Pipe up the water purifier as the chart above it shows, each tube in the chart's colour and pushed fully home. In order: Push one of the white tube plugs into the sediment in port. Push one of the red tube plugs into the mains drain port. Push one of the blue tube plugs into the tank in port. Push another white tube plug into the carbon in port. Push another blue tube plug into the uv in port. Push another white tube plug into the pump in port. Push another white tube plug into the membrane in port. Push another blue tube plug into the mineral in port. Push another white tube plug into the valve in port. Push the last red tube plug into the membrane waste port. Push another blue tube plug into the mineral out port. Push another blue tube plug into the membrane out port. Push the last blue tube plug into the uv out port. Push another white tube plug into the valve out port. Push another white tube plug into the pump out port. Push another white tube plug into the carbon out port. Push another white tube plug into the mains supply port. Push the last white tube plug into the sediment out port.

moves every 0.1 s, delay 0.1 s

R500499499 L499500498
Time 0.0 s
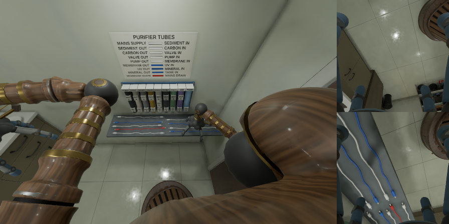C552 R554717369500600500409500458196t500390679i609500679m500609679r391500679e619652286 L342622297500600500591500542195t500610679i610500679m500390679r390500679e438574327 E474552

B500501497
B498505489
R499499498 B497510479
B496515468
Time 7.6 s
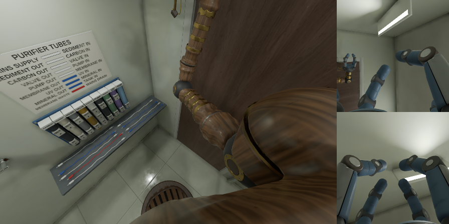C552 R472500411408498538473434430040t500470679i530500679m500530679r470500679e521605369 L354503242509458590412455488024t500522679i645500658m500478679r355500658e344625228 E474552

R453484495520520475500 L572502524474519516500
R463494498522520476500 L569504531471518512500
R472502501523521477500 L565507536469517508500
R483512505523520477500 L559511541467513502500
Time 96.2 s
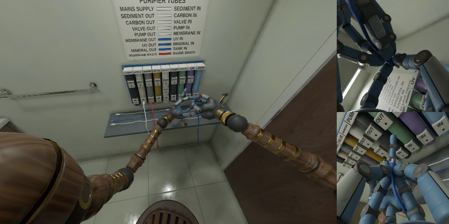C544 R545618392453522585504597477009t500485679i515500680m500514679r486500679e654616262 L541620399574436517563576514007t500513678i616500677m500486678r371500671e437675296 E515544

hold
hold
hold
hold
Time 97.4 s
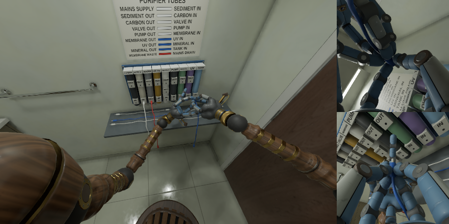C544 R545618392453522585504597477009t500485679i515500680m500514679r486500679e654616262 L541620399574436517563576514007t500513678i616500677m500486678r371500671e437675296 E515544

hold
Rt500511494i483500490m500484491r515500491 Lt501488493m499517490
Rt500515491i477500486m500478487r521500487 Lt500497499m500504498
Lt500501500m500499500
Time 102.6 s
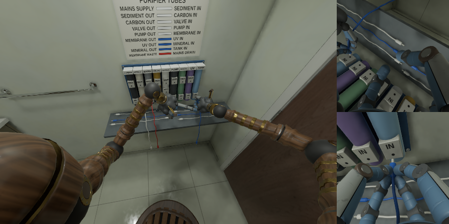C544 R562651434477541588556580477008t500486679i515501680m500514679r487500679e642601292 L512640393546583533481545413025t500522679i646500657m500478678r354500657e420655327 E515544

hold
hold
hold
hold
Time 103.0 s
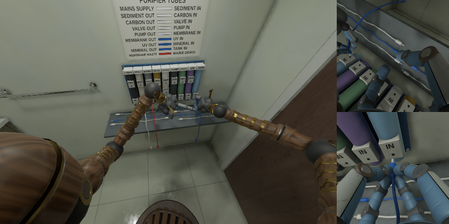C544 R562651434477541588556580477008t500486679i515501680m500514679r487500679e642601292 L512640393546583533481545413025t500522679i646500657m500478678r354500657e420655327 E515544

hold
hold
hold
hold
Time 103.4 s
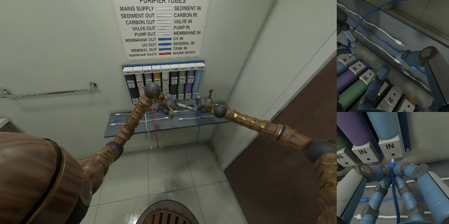C544 R562651434476541588556580477008t500486679i515501680m500514679r487500679e642601292 L512640393546583533481545413025t500522679i646500657m500478678r354500657e420655327 E515544

hold
hold
hold
hold
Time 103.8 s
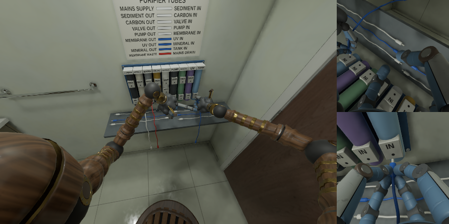C544 R562651434477541588556580477008t500486679i515501680m500514679r487500679e642601292 L512640393546583533481545413025t500522679i646500657m500478678r354500657e420655327 E515544

hold
hold
hold
R499499500
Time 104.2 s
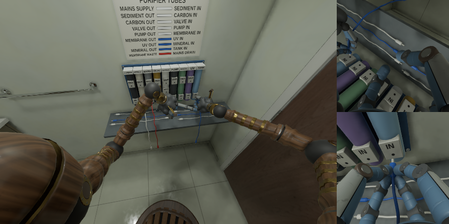C544 R562651434477541588556580477008t500486679i515501680m500514679r487500679e642601292 L512640393546583533481545413025t500522679i646500657m500478678r354500657e420655327 E515544

R499498502501501500500
R499498505
R499499507
R499498507500501499500
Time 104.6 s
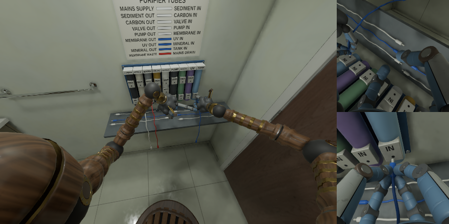C544 R562651436477541589555580477008t500486679i515501680m500514679r487500679e641602293 L512640393546583533481545413025t500522679i646500657m500478678r354500657e420655327 E515544

R499499506
R499499504
R499499503
Rt500517490i474499484m500475484r524500485
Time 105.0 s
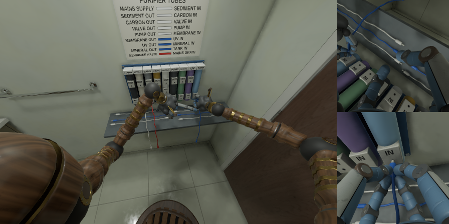C544 R562651439478541589556580477008t500486679i515501680m500514679r487500679e640601295 L512639393546583533481545413025t500522679i646500657m500478678r354500657e420655327 E515544

Rt500519488i471499481m500472481r527500482
Rt500520487i469499479m500469479r529500480
hold
hold
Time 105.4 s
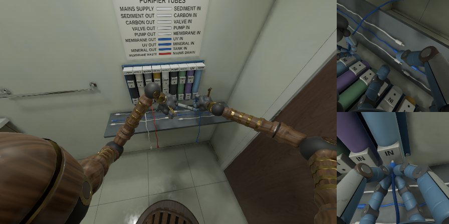C544 R561651439478541589556580477008t500487679i514501679m499514679r487501679e639601296 L512640393546583533481545413025t500522679i646500657m500478678r354500657e420655327 E515544

R499499505
R498499510e492503507
R497499513e490503509
R498499515e489499511
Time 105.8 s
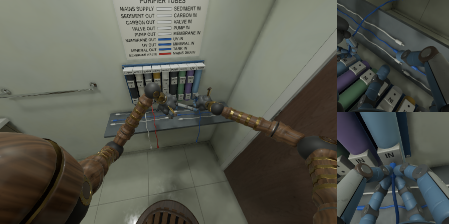C544 R561651441478541588556580477008t500487678i514502679m499514679r486501679e638601297 L512639393546583533481545413025t500522679i646500657m500478678r354500657e420655327 E515544

R498499517501500500500e489497512
R498499515
R499500512
R500500508
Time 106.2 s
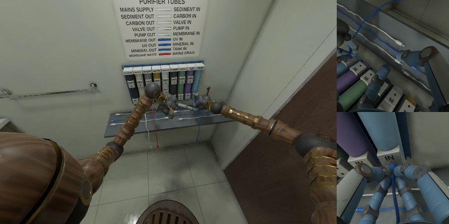C544 R561651444478541588556580477008t500488678i513503679m498515680r486501679e637600300 L512639394546583533481545413025t500522679i646500657m500478678r354500657e420655328 E515544

R500500502
R500500498
R499499498
hold
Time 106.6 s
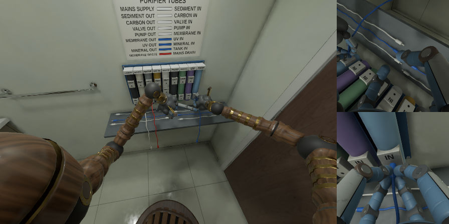C544 R561651441478541589556580477008t500487678i514502679m499514680r486501679e638601297 L512640393546583533481545413025t500522679i646500657m500478678r354500657e420655327 E515544

R498499499
hold
R499499499t500519488m501470479
Rt500511492i480498486m501480486r519499487
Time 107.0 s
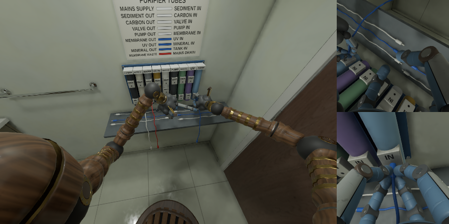C544 R561651441478541589556580477008t500487678i514502679m499514680r486501679e638601296 L512640393546583533481545413025t500522679i646500657m500478678r354500657e420655327 E515544

Rt500495498i500498495m501500495r500499496
R499499499t500485500i514498499m501514499r486500500
Rt500484502i516499501m501517501r483500501
Rt500488502i515499502r485500502
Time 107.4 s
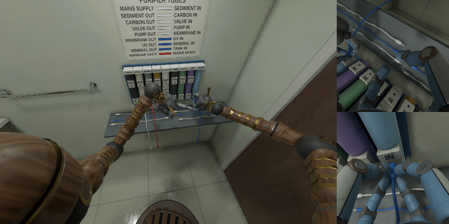C544 R561651441478541589556580477024t500477678i521500677m500521677r480500677e638601296 L512640392546583533481545413025t500522679i646500657m500478678r354500657e420655326 E515544

Rt500496500i506500501m500506501r493500501
Rr499500500
Rt500501500
hold
hold
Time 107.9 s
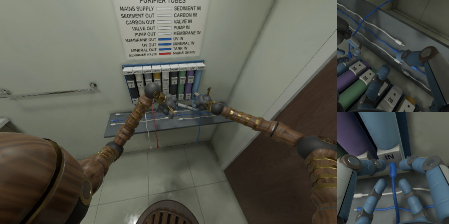C544 R561651441478541589556580477040t500470679i530500679m500530679r470500679e638601296 L512640393546583533481545413025t500522679i646500657m500478678r354500657e420655327 E515544

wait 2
R501497498
R502494496 L500500499
R503489493 L504502501497501503500
R505484489 L509505504493501507500e503478525
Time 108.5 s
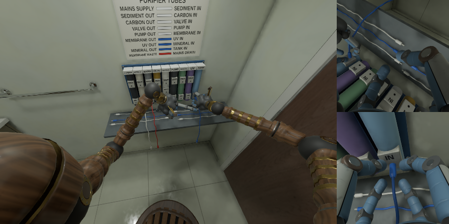C544 R562649440478541589556580477040t500470679i530500679m500530679r470500679e639601296 L513640393545583532481545413025t500522679i646500657m500478678r354500657e420655327 E515544

R509475483 L516510510489500513500e511465539
R513465476 L520515515486498517500e524458545
R517460467500500502500 L520516519484493518500e529455543
R518457460500500503500 L516517522485487516500e525451539
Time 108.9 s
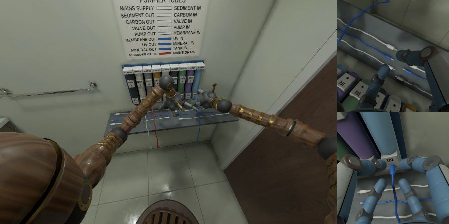C544 R566637431478540589555580477040t500470679i530500679m500530679r470500679e646593290 L519646397526595516475523406025t500522679i646500657m500478678r354500657e426641341 E515544

R519457454500499504500 L511518526488481513500e517451533
R519460450501499505500 L505520528491477510500e513454527
R518464450501499505500 L501526526495479507500e509465519
R517467453500499505500 L499531521497485505500e506475512
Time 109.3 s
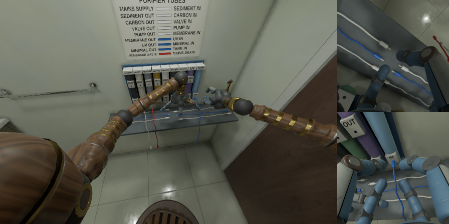C544 R574619411475538589550584478040t500470679i530500679m500530679r470500679e659582273 L523656409503600502502502400025t500522679i646500657m500478678r354500657e434620356 E515544

R513475464500500505500 L497534515499492502500e502487506
R507483476 L497533510
R502491489500499501500 L497527506
L498517503500500499500
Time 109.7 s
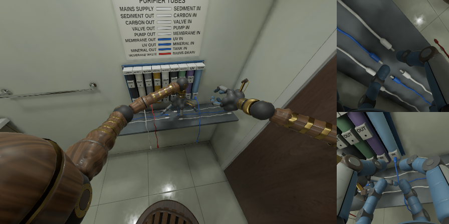C544 R579610397473536589545586479040t500470679i530500679m500530679r470500679e666576256 L523670416499600500513500401025t500522679i646500657m500478678r354500657e436614360 E515544

R499499499 L498509501
hold
hold
hold
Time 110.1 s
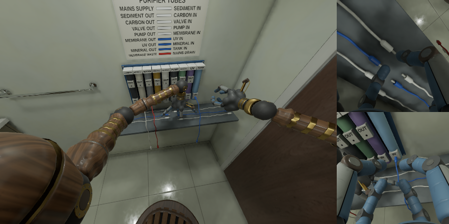C544 R580609397473536589545587479040t500470679i530500679m500530679r470500679e666574255 L522674416500600500513500401025t500522679i646500657m500478678r354500657e436616358 E515544

L500504499e502498501
L503510499
L504516499
L505520499500499500500
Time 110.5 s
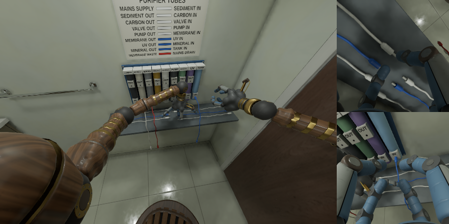C544 R580609397473536589545587479040t500470679i530500679m500530679r470500679e666574255 L524677416500600500513500401025t500522679i646500657m500478678r354500657e437616358 E515544

L503518499
R499499499 L501514499
L499510499501500499500
L499506499
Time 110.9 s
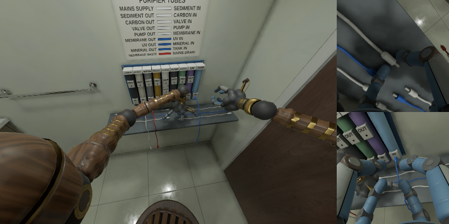C544 R580609397473536589545587479040t500470679i530500679m500530679r470500679e666574255 L525685416499600500514500401025t500522679i646500657m500478678r354500657e439620357 E515544

hold
Lt500501501
Lm500499501
hold
Lt500499501m500502501
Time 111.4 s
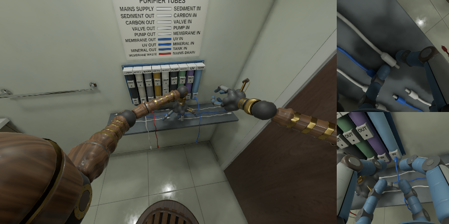C544 R580609397473536589545587479040t500470679i530500679m500530679r470500679e666574255 L525685416500600500514500401024t500522678i646500657m500478678r354500657e439621357 E515544

Lt500496500m500504500
Lt500495500m500505500
Lt500495500m500505500
Lt500496501m500504501
Lt500496500m500504500
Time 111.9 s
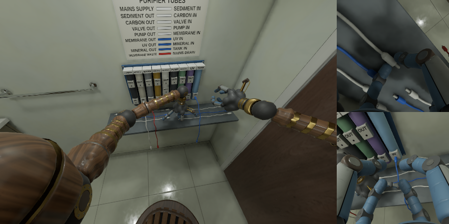C544 R580609397473536589545587479040t500470679i530500679m500530679r470500679e666574255 L525685417500600500514500401013t500516678i646500657m500483678r354500657e439621357 E515544

Lt500497498i499500501m500506497r501500501
Lt500490493i496500504m500516489r504500503
Lt500483488i493500506m500526482r508500507
Lt500482489i492500506m500526482r508500506
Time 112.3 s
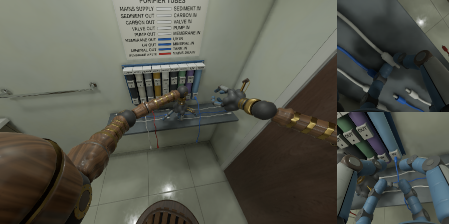C544 R580609397473536589545587479040t500470679i530500679m500530679r470500679e666574255 L525685416500600500514500401009t500514678i645500659m500486678r356500659e439621357 E515544

Lt500483489i492500506r508500506
L499499499i492500506r508500506
L499495499i492500505r508500505
L499488499i492500505r508500505
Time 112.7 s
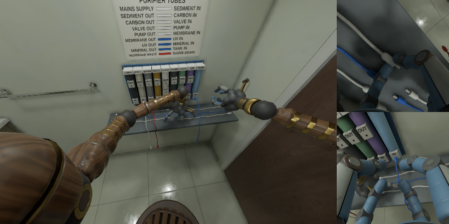C544 R580609397473536589545587479040t500470679i530500679m500530679r470500679e666574255 L525685416500600500514500401008t500514677i635500666m500486678r365500667e439621357 E515544

L498482499i492500505r508500505e501490505
L498484499i492500505r508500505
L499490499i491500505r507500504
L499495499i492500504
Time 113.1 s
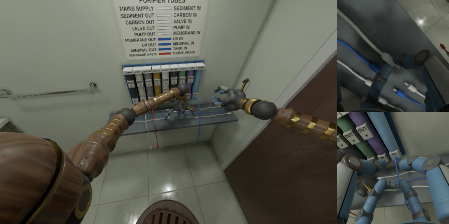C544 R580609397473536589545587479040t500470679i530500679m500530679r470500679e666574255 L525680416500600501514501401008t500514677i625500673m500486678r376500673e438618358 E515544

L499498499
Li496500502r502500501
hold
L499498499
L499495498
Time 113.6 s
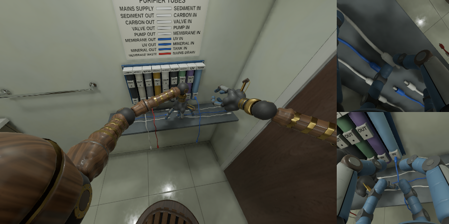C544 R580609397473536589545587479040t500470679i530500679m500530679r470500679e666574255 L525679416500600500514500401008t500514677i616500677m500486678r381500676e438618358 E515544

L499490497
L499483495
L500476493501500499500
L500468489503501496500e489493502
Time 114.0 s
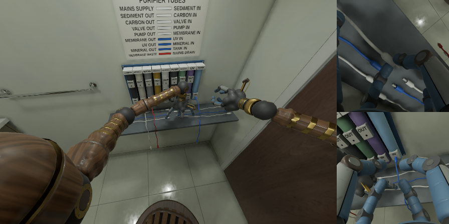C544 R580609397473536589545587479040t500470679i530500679m500530679r470500679e666574255 L525674415500600501514501401008t500514677i615500677m500486678r381500676e437617358 E515544

L499461486505502493500
L498454484508503490500
L498449482511503486500e469505493
L498446481514505482500e463510488
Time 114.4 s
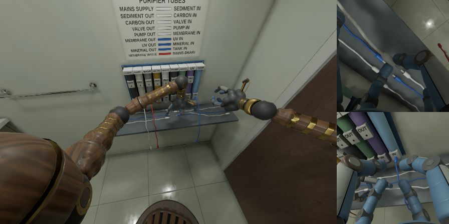C544 R580610397473536589545587479040t500470679i530500679m500530679r470500679e666574255 L526658410510599509512508401008t500514677i615500677m500486678r381500676e429616358 E515544

R498499499 L498444482517507479500e461517482
R493498498500500501500 L498444483520508477500e462523477
R486498496 L498443483522508475500e465528472
R476497492500500501500e496514512 L498443485522509475500e470532468
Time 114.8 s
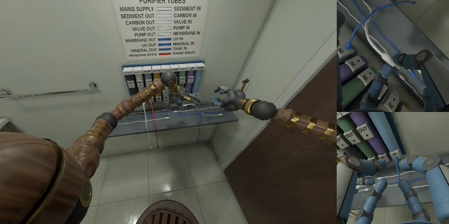C544 R579609397472536589545587479040t500470679i530500679m500530679r470500679e666575255 L527633403541586531508531405008t500513677i615500677m499486678r381500676e411622351 E515544

R467495489500500502500 L497442487523509476500e479534467
R460495487500500503500 L497443487523509476500e484537464
R454494485499499503500 L497445487523510476500e489538462
R452494484499499503500 L492452488522509477500e492539459
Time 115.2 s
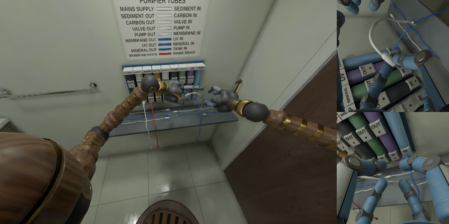C544 R565608393471535589542588479040t500470679i530500679m500530679r470500679e664582261 L527606397572551547513557419008t500513677i615500677m500486678r381500676e401636337 E515544

R452494484500500503500 L485461489521508479500e493538457
R453494485500500503500r500500501 L476472489520508482500
R453494485499499503500 L467482490518507485500
R454494485499499503500 L459494490516506488500
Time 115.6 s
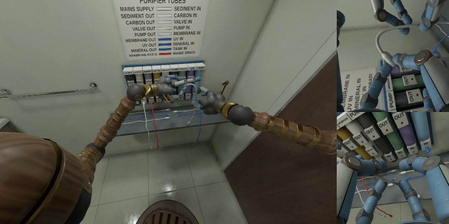C544 R544605386469535588538590478040t500470679i530500679m500530679r470500679e657588274 L521587392588512546523575438008t500513677i615500677m501486678r381500676e396651319 E515544

R456494485500499503500 L454504491514505490500
R456494485500499503500 L449511491512505492500
R456495486500500503500 L445516491511505494500
R455495485499500503500e466512536 L442518492512505495500
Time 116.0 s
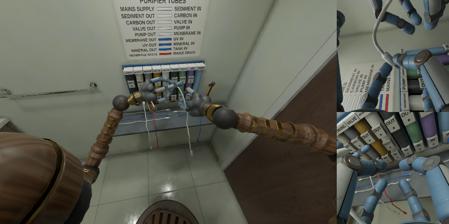C544 R524603381466534588534591478040t500470679i530500679m500530679r470500679e648591290 L502587388591489539531583453008t500513677i615500677m501486678r381500676e394664295 E515544

R454494484499499503500 L441519491512505495500
R453494484500499503500 L442521491513504494500e521516473
R454494484500500503500 L443523492514503493500
R454494484500500504500 L444526495516501492500
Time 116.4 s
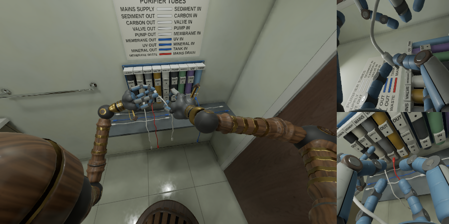C544 R504601374463533587530593477040t500470679i530500679m500530679r470500679e631595306 L476595384591474531536587467008t500513677i615500677m501486678r381500676e403673278 E515544

R454494484500499504500r500500499 L447530497518499491500e531511493
R454494485500499503500 L453533499518497489500e526508497
R455495485499499504500 L459533501517496488500
R458499489499499505500 L465530502515495490500
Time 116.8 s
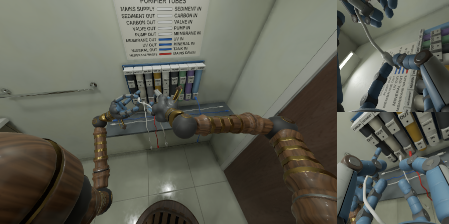C544 R482598368461532586525594476040t500470679i530500679m500530679r470500679e610596320 L452607383585453523549586491008t500513677i615500677m500486678r381500676e416678273 E515544

R461504494499499506500 L474526502512495491500
R465510500499498507500 L482519502509497493500
R470516507499497508500 L489513501507498495500
R474518510499498509500 L494506500
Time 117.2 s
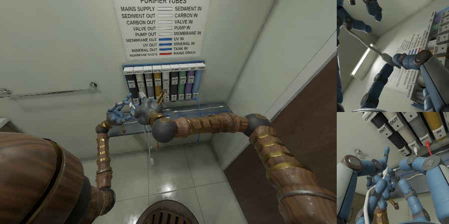C544 R464601367458531585517595475040t500470679i530500679m500530679r470501679e594601326 L439618384576438519561578511008t500513677i615500677m498486677r381500676e419679273 E515544

R478518510499498508500 L499501499501499499500
R484513507500498506500
R490508504500499504500r500499500 Lm504526483r501500500
R495505502
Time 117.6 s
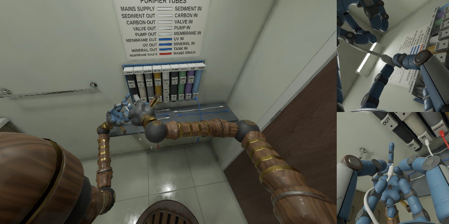C544 R454608371452527584507596474040t500470679i530500679m500530679r470500678e588610325 L437620384574435518563576515007t500513677i615500677m497486677r381500676e419679273 E515544

hold
Rr500499501 Lr502500501
hold
Rr500500501 Lm506526483
